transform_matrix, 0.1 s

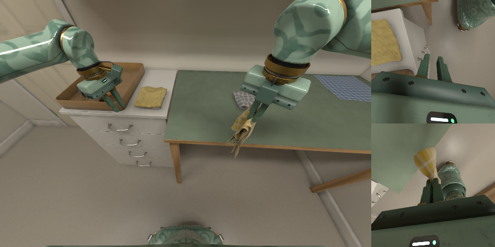R 429 -189 1003, 0 0 -100, -64 -77 0, 3. L 538 250 940, -4 -15 -99, -91 42 -3, 19. Base. Head 0 50. Camera 194 -1 1253, 64 0 -77, 0 -100 0
right matrix: 0.766 -0.642 -0.002 0.429 -0.642 -0.766 0.000 -0.189 -0.002 0.002 -1.000 1.003; gripper: 0.003
left matrix: -0.423 -0.905 -0.041 0.538 -0.893 0.424 -0.149 0.250 0.153 -0.027 -0.988 0.940; gripper: 0.019
base: 0.000 0.000 0.000
head: 0.000 0.874

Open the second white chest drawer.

right matrix: 0.767 -0.642 -0.002 0.429 -0.642 -0.767 -0.001 -0.188 -0.001 0.002 -1.000 1.003; gripper: 0.005
left matrix: -0.423 -0.905 -0.041 0.538 -0.893 0.424 -0.150 0.251 0.153 -0.027 -0.988 0.940
base: -0.015 0.049 -0.006
